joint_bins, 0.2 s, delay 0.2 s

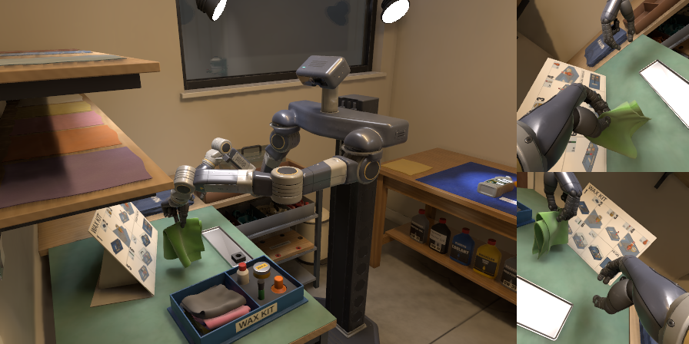R joints 69 35 -48 120 42 -89 7, 465 -298 965, 18 13 -97, 98 1 19, 31, tips 15 24 124, 23 69 125, 6 70 126, -10 41 66, -22 39 59. L joints -3 91 -89 32 122 -68 -58, 605 -101 976, 1 -3 -100, -3 100 -3, 1, tips 16 -38 123, 24 -54 125, 7 -53 124, -10 -43 56, -22 -42 51. Torso joints 546. Base. Camera 955 988 1576, -49 -80 -35, -85 53 -3

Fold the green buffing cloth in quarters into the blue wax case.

128 128 128 128 128 128 128 83 128 128 128 128 128 128 128 128 128 128 128 128 128 128 128 128 129 128 128 128 127 128 0 128 128 128 128 128 128 128 128 128 128 128 128 128 128 128 128 128 128 128
